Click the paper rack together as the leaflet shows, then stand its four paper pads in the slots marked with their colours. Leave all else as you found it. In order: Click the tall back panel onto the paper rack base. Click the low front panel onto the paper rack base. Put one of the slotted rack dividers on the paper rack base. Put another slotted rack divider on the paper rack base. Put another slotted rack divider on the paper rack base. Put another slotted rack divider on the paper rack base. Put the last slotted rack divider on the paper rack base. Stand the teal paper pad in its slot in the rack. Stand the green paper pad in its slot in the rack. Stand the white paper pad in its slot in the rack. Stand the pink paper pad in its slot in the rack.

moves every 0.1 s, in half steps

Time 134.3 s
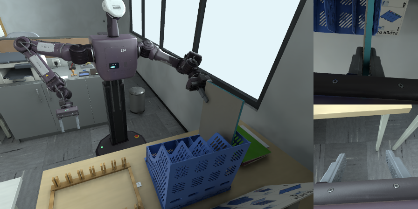C532 R385660429526577441409500459070e311562500 L565591409531543415594498534010e554595537

L501496503497500501500
L501498503
L502510501494500503500
L508530498493500505500
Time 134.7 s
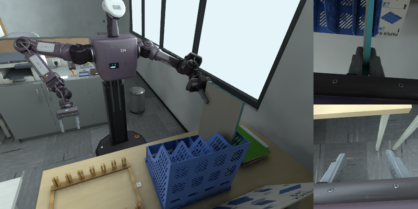C532 R385660429526577441409500459070e311562500 L566593409531542415594500534010e554595538

L515558497496502507500
L521578496500500509500
L521588496502500508500
L516586495502500508500e493516501
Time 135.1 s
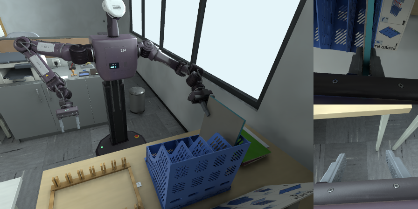C532 R385660429526577441409500459070e311562500 L570609407527545415594506533010e552600540

L513580498502500508500
L512570500502500505500
L508552502
L503532504501500503514
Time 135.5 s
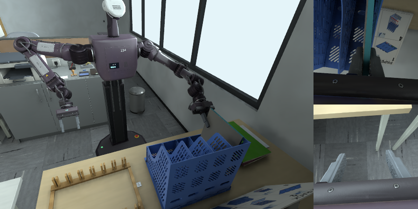C532 R385660429526577441409500459070e311562500 L573627406525549416594509533010e551604540

L498514503499500502500
hold
hold
hold
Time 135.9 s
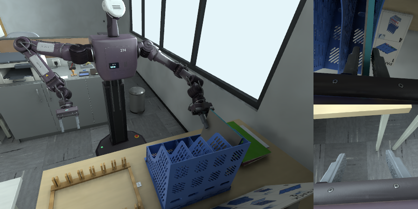C532 R385660429526577441409500459070e311562500 L573628406525548416594510533024e550604541

hold
hold
hold
L495488522
L488476542
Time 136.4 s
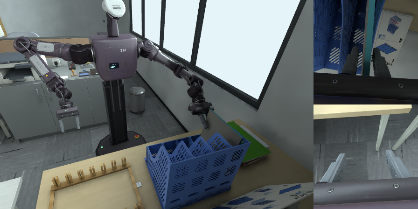C532 R385660429526577441409500459070e311562500 L572627407524548416594510533024e551604542

L485468556
L484466562501500498496
L496478557504504493500
L510494547507510488500
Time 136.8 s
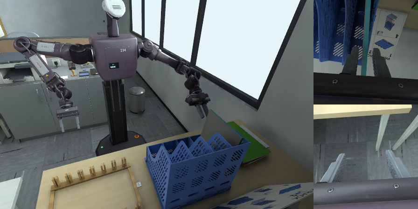C532 R385660429526577441409500459070e311562500 L570621418525548416594509533024e554601553

L530518540513516477500
L551534535519520467500
L567546535522524457500
L577552534525528452500
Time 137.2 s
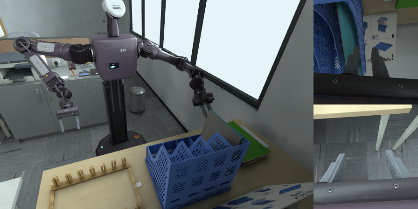C532 R385660429526577441409500459070e311562500 L580628427525553419597481517020e555597559

L584554531526528450500e506482501
L587552525524528449500
L589552522524528449500
L588552519524528449500
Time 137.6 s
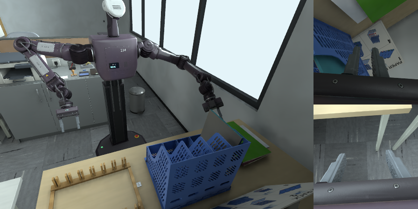C532 R385660429526577441409500459070e311562500 L599640433529558424583445490020e556594558

L589552520524526449500
L588550519524526449500
L588550519524526449500
L582546518523526451500
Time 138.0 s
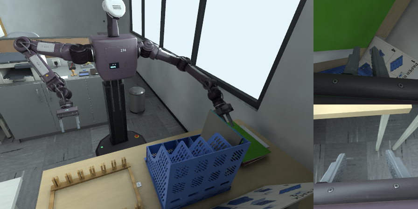C532 R385660429526577441409500459070e311562500 L617650436535559427557425467020e556595551

L566536514520520461500
L545524509514514471500
L522512505507508483500
hold
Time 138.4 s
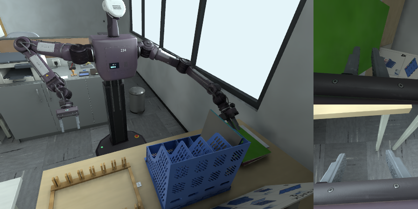C532 R385660429526577441409500459070e311562500 L631658438541558429529418450020e555596543

hold
hold
hold
L497496501
hold
